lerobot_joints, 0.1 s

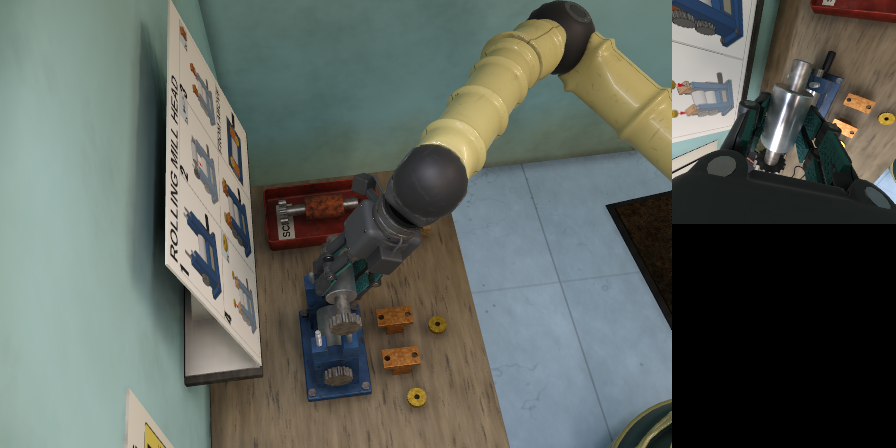R joints 137 74 66 110 -95 -89 -37, 697 -510 246, 45 -17 -87, -82 30 -48, 43. Torso joints 416. Camera 898 -49 1143, -22 -51 -84, -89 45 -4
{"j1.pos": 137.1, "j2.pos": 73.9, "j3.pos": 66.2, "j4.pos": 109.7, "j5.pos": -94.7, "j6.pos": -89.3, "j7.pos": -37.5, "grip.pos": 38, "t1.pos": 415.9}

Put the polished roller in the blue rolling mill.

{"j1.pos": 135.8, "j2.pos": 73.2, "j3.pos": 65.2, "j4.pos": 109.7, "j5.pos": -96.0, "j6.pos": -86.5, "j7.pos": -36.2, "grip.pos": 29, "t1.pos": 416.2}
